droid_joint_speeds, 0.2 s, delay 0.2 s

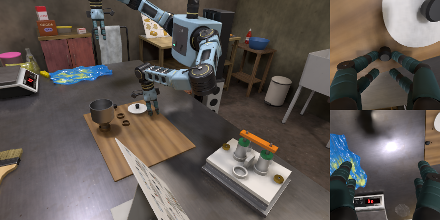R joints 124 30 -108 75 -62 98 132, 525 -170 334, 0 0 -100, 0 100 0, 112, tips 19 -66 131, 19 66 131, -19 66 131, -19 -66 131. L joints 63 59 -85 124 -102 90 -39, 326 208 29, -20 5 -98, -23 -97 0, 20, tips 19 18 131, 19 -18 131, -19 -19 131, -19 17 131. Torso joints 680. Base. Camera 587 1038 578, -31 -79 -53, -94 34 4

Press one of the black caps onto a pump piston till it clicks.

[0.00, 0.00, 0.00, 0.00, 0.00, 0.00, 0.00, 0.00, 0.000, 0.000, 0.000, 0.000, 0.000, 0.000, 0.000, 0.000, 0.000, 0.000, 0.000, 0.000, 0.00, 0.00, 0.00, 0.00, 0.00, 0.00, 0.00, 0.80, 0.000, 0.000, 0.000, 0.000, 0.000, 0.000, 0.000, 0.018, 0.000, 0.000, -0.014, 0.000, 0.000, 0.000, 0.000, 0.00]
